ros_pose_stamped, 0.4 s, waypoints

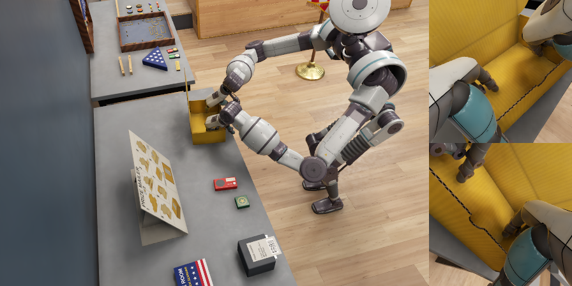R 748 -132 39, -17 -41 -90, 98 -5 -17, 79, tips 21 -14 152, 23 117 156, 8 54 93. L 763 39 31, -27 -21 -94, -90 40 17, 81, tips 21 13 152, 24 -122 155, 9 -55 93. Base. Camera 967 1317 1303, -9 -68 -72, -99 16 -2
right_pose: {position: {x: 0.7480, y: -0.1318, z: 0.0395}, orientation: {x: 0.691, y: 0.685, z: -0.212, w: 0.086}}
right_gripper: {position: 0.0792}
right_thumb: {thumb_x: 0.0212, thumb_y: -0.0139, thumb_z: 0.1516}
right_index: {index_x: 0.0227, index_y: 0.1169, index_z: 0.1560}
right_middle: {middle_x: 0.0080, middle_y: 0.0544, middle_z: 0.0934}
left_pose: {position: {x: 0.7629, y: 0.0387, z: 0.0312}, orientation: {x: 0.547, y: -0.819, z: 0.014, w: 0.172}}
left_gripper: {position: 0.0813}
left_thumb: {thumb_x: 0.0211, thumb_y: 0.0133, thumb_z: 0.1517}
left_index: {index_x: 0.0235, index_y: -0.1221, index_z: 0.1547}
left_middle: {middle_x: 0.0087, middle_y: -0.0546, middle_z: 0.0933}
base: {forward: 0.0000, left: 0.0000, turn_left: 0.000}

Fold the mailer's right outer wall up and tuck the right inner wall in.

right_pose: {position: {x: 0.7501, y: -0.1493, z: 0.0390}, orientation: {x: 0.688, y: 0.684, z: -0.225, w: 0.092}}
right_gripper: {position: 0.0799}
right_thumb: {thumb_x: 0.0211, thumb_y: -0.0138, thumb_z: 0.1516}
right_index: {index_x: 0.0206, index_y: 0.1190, index_z: 0.1550}
right_middle: {middle_x: 0.0081, middle_y: 0.0539, middle_z: 0.0937}
left_pose: {position: {x: 0.7597, y: 0.0428, z: 0.0105}, orientation: {x: 0.548, y: -0.813, z: -0.024, w: 0.198}}
left_gripper: {position: 0.0665}
left_thumb: {thumb_x: 0.0210, thumb_y: 0.0134, thumb_z: 0.1517}
left_index: {index_x: 0.0218, index_y: -0.1121, index_z: 0.1567}
left_middle: {middle_x: 0.0087, middle_y: -0.0545, middle_z: 0.0933}
base: {forward: -0.0001, left: 0.0000, turn_left: 0.001}
